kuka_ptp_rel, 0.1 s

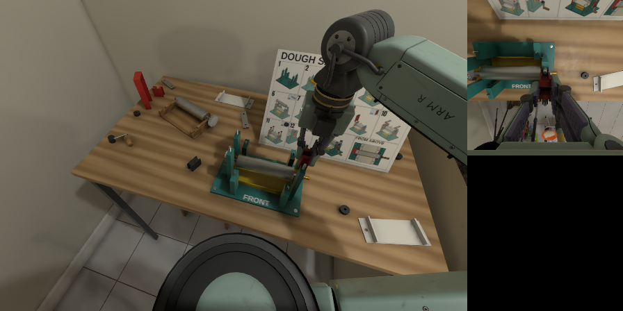R joints 95 106 -67 125 -63 99 52, 531 -162 970, -2 0 -100, -27 -96 1, 18. Torso joints 617. Base. Head 2 52. Camera 231 2 1340, 62 2 -79, 3 -100 0

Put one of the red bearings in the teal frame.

PTP_REL {A1 0.03, A2 -0.73, A3 -1.47, A4 0.77, A5 -1.40, A6 -0.91, A7 0.11}
GRIP(10.0)
